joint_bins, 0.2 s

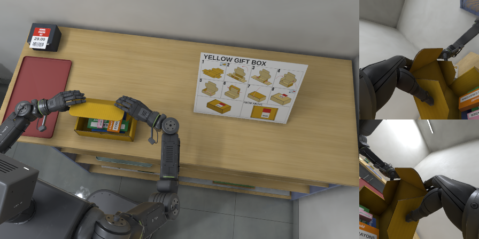R joints 24 17 -27 80 118 -64 -93, 494 11 178, 11 84 -52, -5 53 84, 73, tips 12 -2 105, 17 83 106, 4 83 106, -10 81 102, -24 80 90. L joints -13 35 1 109 -51 44 82, 443 185 177, 55 -65 -53, -24 48 -84, 79, tips 13 7 104, 17 -85 105, 4 -85 105, -10 -85 102, -24 -85 88. Torso joints 841. Base. Camera 147 -372 1303, 33 14 -93, 40 -92 0

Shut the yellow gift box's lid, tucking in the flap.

122 128 130 133 128 127 118 184 128 128 128 128 128 128 128 128 128 128 128 128 128 128 128 123 122 132 129 128 133 115 244 128 128 128 129 129 128 128 128 128 128 128 128 128 128 128 128 128 128 128
